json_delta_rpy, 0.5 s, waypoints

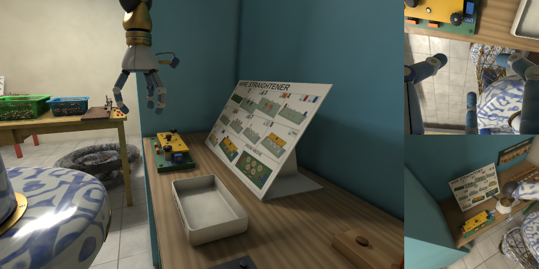R 311 269 200, 0 0 -100, -37 -93 0, 80, tips 0 -48 147, 41 24 147, -42 24 146. Base. Camera 289 -264 280, 31 90 -29, 95 -32 1

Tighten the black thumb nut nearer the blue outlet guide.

{"done": true}
